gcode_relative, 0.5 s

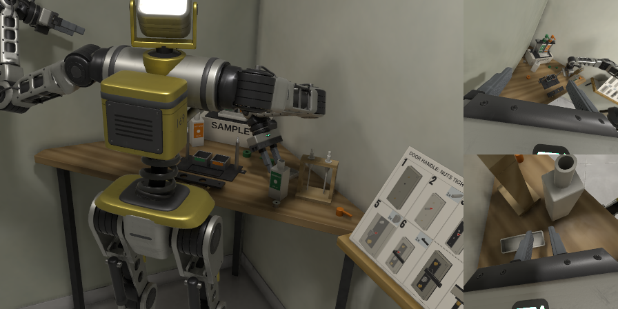R 415 -218 62, -30 -51 -81, -87 50 0, 32. L 348 454 447, 62 -65 -44, -61 -75 25, 110. Base. Camera -1036 -501 848, 85 26 -45, 31 -95 5

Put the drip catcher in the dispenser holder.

T1 G91 G1 X0.4 Y1.1 Z-28.2
